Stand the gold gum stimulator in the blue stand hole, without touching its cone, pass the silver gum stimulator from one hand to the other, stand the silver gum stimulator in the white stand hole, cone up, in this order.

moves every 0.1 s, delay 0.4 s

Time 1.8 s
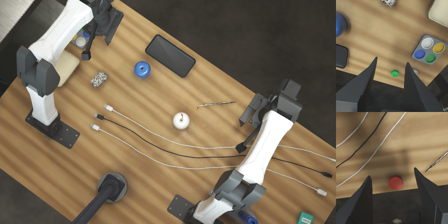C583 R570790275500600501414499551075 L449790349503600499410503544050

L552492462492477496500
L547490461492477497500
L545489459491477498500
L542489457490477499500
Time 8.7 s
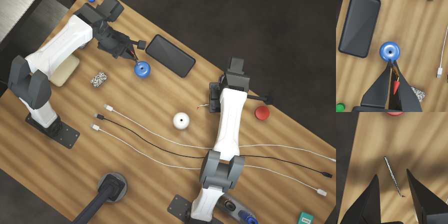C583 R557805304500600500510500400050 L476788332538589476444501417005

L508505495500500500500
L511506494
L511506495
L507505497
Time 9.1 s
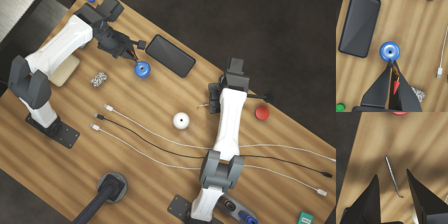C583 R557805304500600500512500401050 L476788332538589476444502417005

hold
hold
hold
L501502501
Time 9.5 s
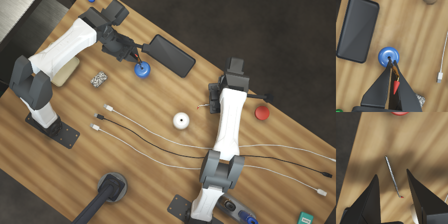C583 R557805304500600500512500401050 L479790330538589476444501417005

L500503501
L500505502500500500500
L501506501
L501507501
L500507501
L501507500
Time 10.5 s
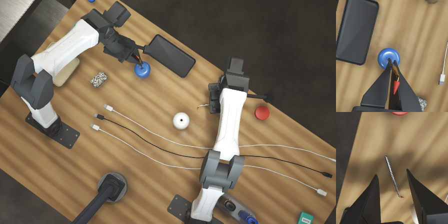C583 R557805304500600500512500401050 L479793330538589475444501417005

L501507500
L501507501
L500508500
L500508500
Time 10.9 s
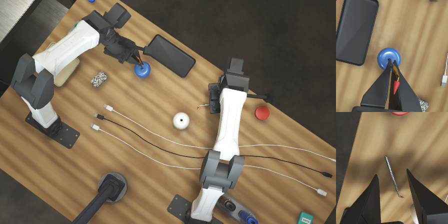C583 R557805304500600500512500401050 L480795330538589476444501417005

L501507500
L501507500
L500507501
L500507500
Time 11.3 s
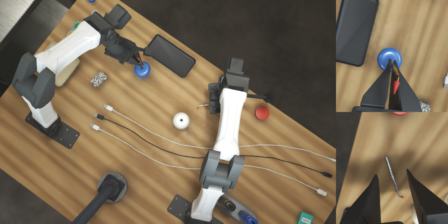C583 R557805304499600500512500401050 L479798330538589476444501417005

L501507500
L501506500
hold
hold
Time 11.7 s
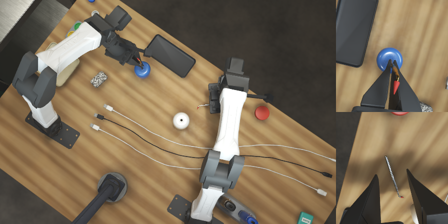C583 R557805304499600500512500401050 L480800330538589475444501417005

R499505502500499500485 L501504501501500500525
R498509503500498500500 L499503502501500500540
R498514504500497499500 L490498508501500500540
R498516504500497499500 L481488515501500500523
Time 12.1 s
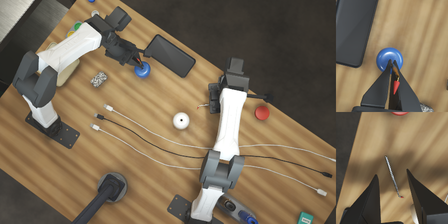C583 R557805304499600500512500401050 L480801330539589475444501417005

R498517504500497499500 L480469516
R497517504500497500500 L485452514
R497515503500497500500 L491445508
R498513502500497499500 L494447503
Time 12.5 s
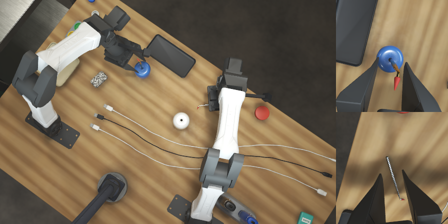C583 R556809305500600500514500401035 L476800332539589476444502417051

R498510502 L496459499
R499507502500498500500 L498471498
L499483498
R499503501
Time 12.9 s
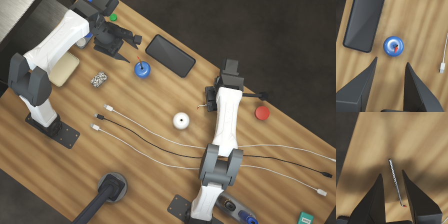C583 R555814306500600500517500401035 L472782336539589476444502417051

hold
hold
R500502500500500500490
R500503500
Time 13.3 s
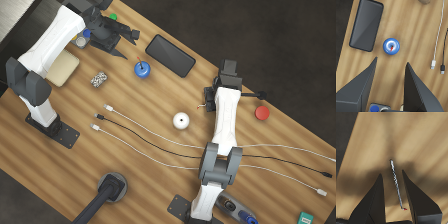C583 R555816306500600500518500402035 L472774336539589476444502417051

R500505499500499501500
R500507499
R499508500
R500507501
R500507501
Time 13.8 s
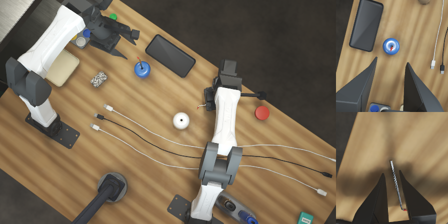C583 R555816306500600500518500402025 L472774336539589476444502417051

R500508501
R500500500500500500500 L500500500
hold
hold
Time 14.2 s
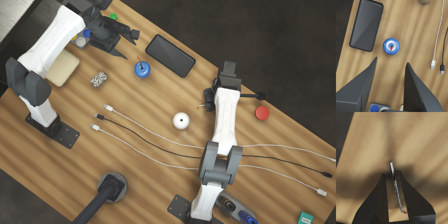C583 R555819306500600500519500402025 L472774336539589476444502417051

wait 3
R500501501500500501475
R500502500
hold
R500502500
R500502500500500500500
hold
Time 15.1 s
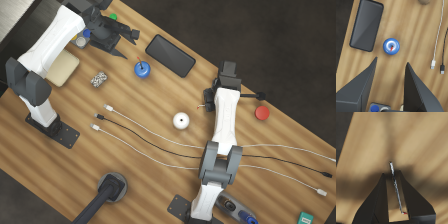C583 R555819306500600500518500402011 L472774336539589476444502417051

hold
R500490500 L506498496501501498500
R498477499500500501500 L513496491502502495500
R492462500502501507500 L521493486503503491500
R484456500503503514500 L528491481504504489500
R473458500503505523500 L533489478505505487500
R464466499503507529500 L534489477505505486500
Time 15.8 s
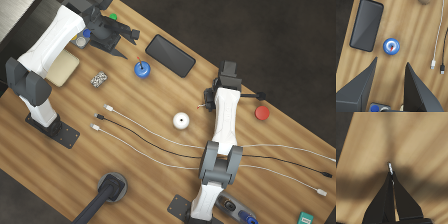C583 R555817305499600500519500402005 L473774335540589477443504418051

R459470498504508533500 L536488475505506485500
R457471498504508534500 L536487474505506485500
R457470499505507534500 L534487476504505486500
R458469499505507534500 L532488479504505487500
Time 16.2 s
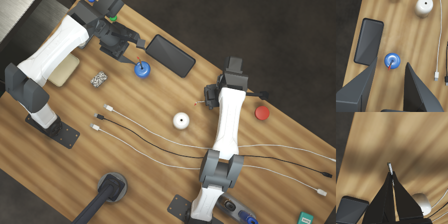C583 R548802306479598503514506401005 L483771328550584479440516421051

R461470498504507532500 L527489482503504489500
R467474496503506528500 L522490485503504491500
R474479496502505522500 L517493487502503493500
R481484498501504516500 L512494490502502494500
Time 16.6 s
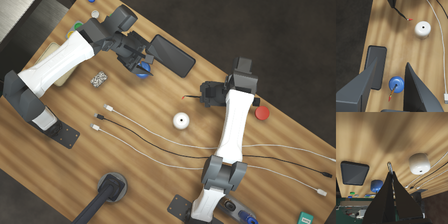C583 R533792305441580512500515401005 L496767320563575481439532427051

R489490499501502509500 L507496494
R495494500
hold
hold
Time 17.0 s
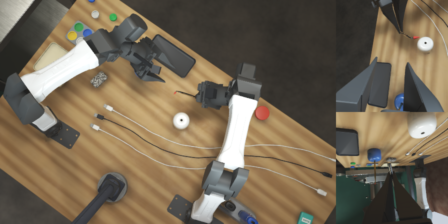C583 R521784304419556519488516402005 L504764315570569481440542432051

L505508495498501499490
L510517489495503499500
L515529483493504499500
L518535479492504499490
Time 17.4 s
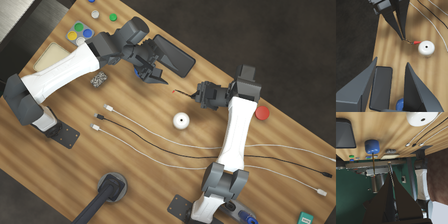C583 R520782304417552520486516402005 L505764314571568481440543432051

L518531477492504499500
L517520478494503499500
L515510481
L512503485
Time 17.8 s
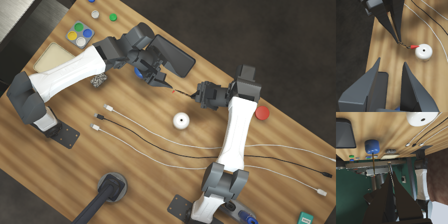C583 R520782304417552520486516402005 L510773309570566473438539432031

L507500492499500500500
hold
L502500500
hold
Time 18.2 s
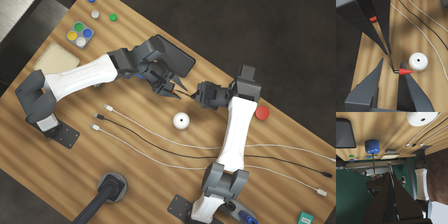C583 R520782304417552520486516402005 L515778302570564468436536432031

hold
L502499505501498500500
L502498507501497500500
L502499506
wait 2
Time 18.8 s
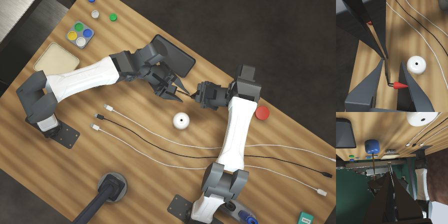C583 R520782304417552520486516402005 L516778301570564468436535432031

hold
L503496503500498499500
L504493505501498498500
L504493504
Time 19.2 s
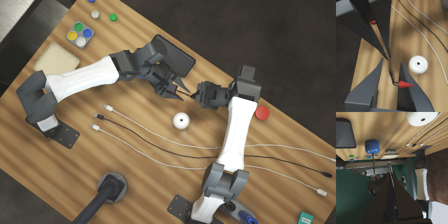C583 R520782304417552520486516402005 L516778302570564469437536431031

hold
hold
hold
L501499502500499500470
hold
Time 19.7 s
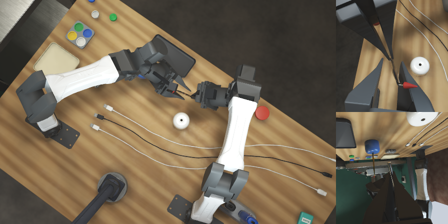C583 R520782304417552520486516402005 L517776303572563470438537430031

hold
L501499502
hold
hold
hold
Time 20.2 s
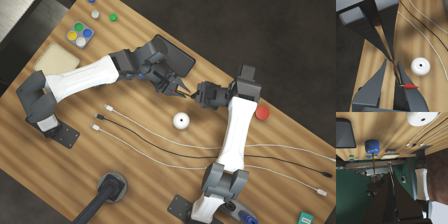C583 R520782304417552520486516402005 L517776303571563470438537430005

hold
R499498499500500501525
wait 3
R506497500501502501520
R519496499501506501500
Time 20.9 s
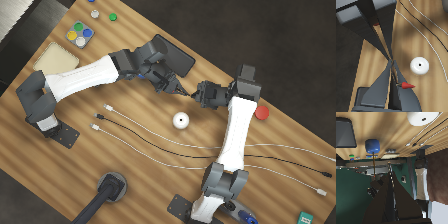C583 R520782304417552520486516402027 L517776303572563470438537430005

R534493497502510500500 L500501498501500503500
R548489496503514500500 L498504491503502510500
R554487494503516500500 L495510482504504520500
R554488492503516499500 L493514472505507529500
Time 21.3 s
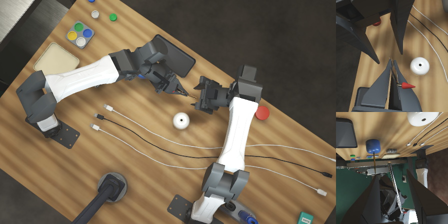C583 R523782304418552523483516403050 L517776303572563470438537430005

R546489491503514499500 L491517468506508532500
R536492492503511499500 L491518467506508532500
R522495495501507500500 L492519474505506525500
R511497497 L494519484503504516500
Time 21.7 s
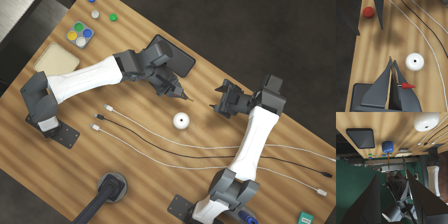C583 R541778302424552539466520408050 L516779297555578470429525435005

R504497499 L496516493501502508500
hold
L500504499
hold
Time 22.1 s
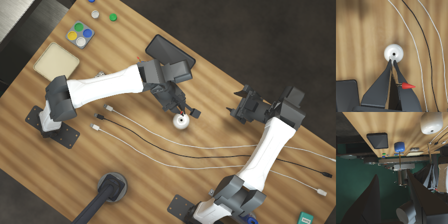C583 R551776300429552548457522412050 L513785287524593471419503442005

L500502501501499501500
hold
hold
L503506498500500500500
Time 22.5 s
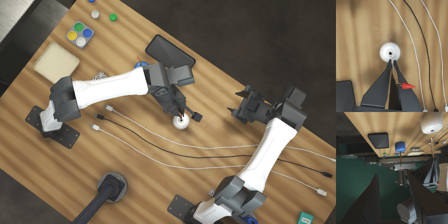C583 R552776300429552548457522413050 L513787286521593471418501443005

L504509496
L504508496
hold
hold
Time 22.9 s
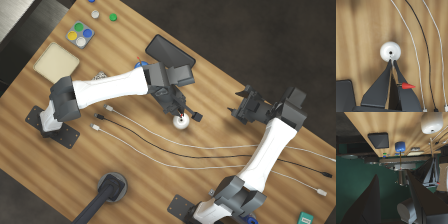C583 R552776300429552548457522413050 L513788286521594472418501442005

L501502501
hold
L501504500
L502505499
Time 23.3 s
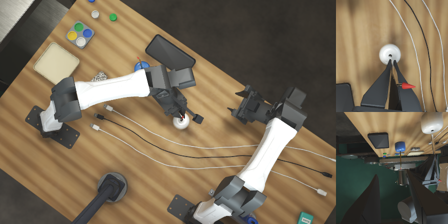C583 R552776300429552548457522413050 L514790285521594472418501443005

L502506499
L501506500
L501507500
L501507500
L501507501
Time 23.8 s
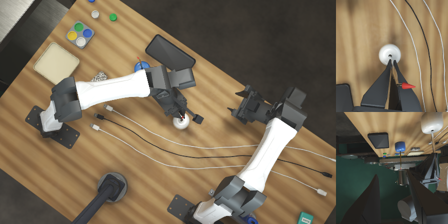C583 R552776300429552548457522413050 L514791285521594472418501443005

L501507500
L501507500
L501507501
L500507500
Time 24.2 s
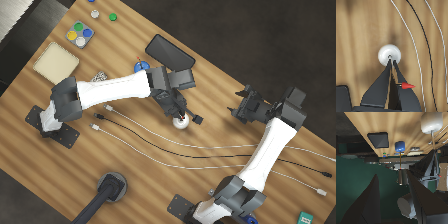C583 R552776300429552548457522413050 L514793285521594472418501442005

L500507500
L501507501
L501507501
L500507500
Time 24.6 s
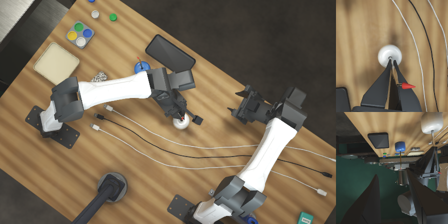C583 R552776300429552548457522413050 L514796284521594471418501443005

L500508500
L500508501
L500508501
L500508500
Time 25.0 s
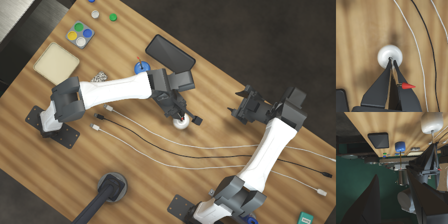C583 R552776300429552548457522413050 L514798285521594472418501442005

L500507500
hold
hold
hold
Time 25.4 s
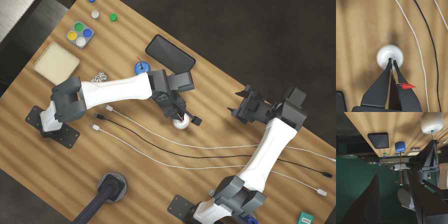C583 R552776300429552548457522413050 L513801285521594472418501442005

L500502500500500500525
hold
hold
hold
L498499504500500500520
